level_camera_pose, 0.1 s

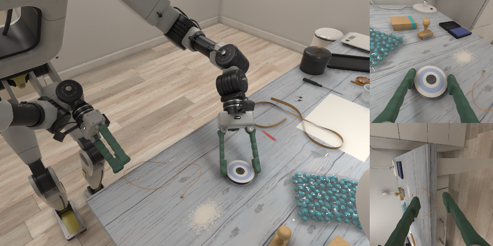R -188 584 483, 61 53 -60, -45 84 29, 55. L 151 576 455, 5 58 -81, -100 0 -6, 75. Camera 597, 0 67 75, 100 0 0
R453646371561553440455584529055 L538644364505558419400500494075

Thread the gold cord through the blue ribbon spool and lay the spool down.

R453648370560553440462585537055 L538644364505558419400500494066
